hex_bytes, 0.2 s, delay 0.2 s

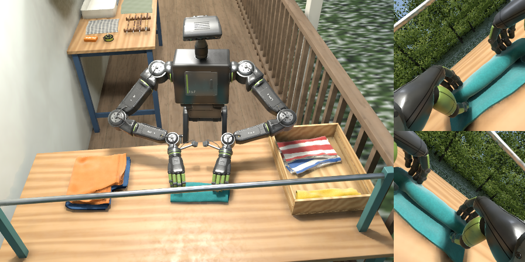R -107 1282 1067, 7 89 -45, 12 -45 -88, 42, tips 15 20 124, 22 78 124, 4 76 125, -13 72 122, -28 75 109. L 51 1279 1058, -13 89 -43, 21 45 87, 39, tips 15 -19 125, 21 -74 125, 4 -74 125, -12 -72 121, -28 -74 109. Base. Camera 2119, -2 66 75, 100 3 0

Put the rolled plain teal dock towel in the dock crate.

8017F77E190182F8019CE8008008008008008008017F47FD8008008008008008008018077E36F48387FF9AF800800800800800800800800800800800800800800800800800800
